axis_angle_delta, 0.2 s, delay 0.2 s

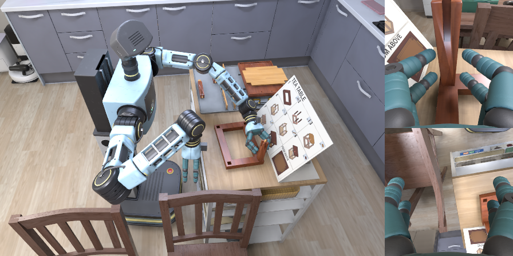R 327 -347 236, 0 0 -100, 0 100 0, 112, tips 19 -66 131, 19 66 131, -19 66 131, -19 -66 131. L 627 -144 80, 25 -92 -29, -97 -25 -1, 33, tips 19 24 131, 19 -25 131, -19 -25 131, -19 24 131. Base. Camera 369 -906 1076, -5 66 -75, 100 7 0

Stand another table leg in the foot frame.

right position: 0.0 0.1 0.0
left position: -0.9 7.8 1.9; rotation: -0.07 0.47 0.88 22.6; gripper: 1.4; thumb: 0.0 -1.0 -0.3; index: 0.0 1.6 -0.4; middle: 0.0 1.5 -0.4; ring: 0.0 -1.5 -0.4
base: 0.0 0.0 0.0
